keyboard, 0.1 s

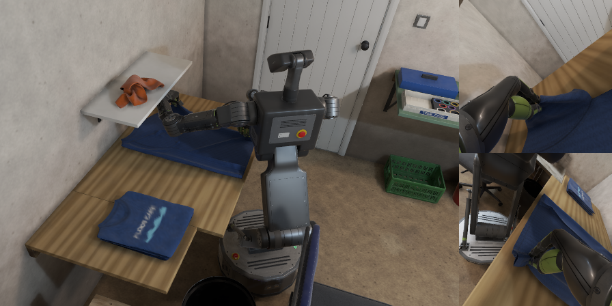R 193 1283 1668, 4 100 7, -31 8 -95, 0, tips 15 40 125, 23 51 126, 6 50 126, -13 47 121, -28 49 109. L -226 1250 1876, 8 91 40, -26 40 -88, 0, tips 14 -41 124, 22 -52 126, 4 -49 126, -13 -47 122, -28 -49 109. Base. Camera 1327, 5 65 76, 100 -7 0

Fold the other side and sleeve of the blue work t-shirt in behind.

R> a1 r3 s4 i1 L> a3 r6 s10 i2
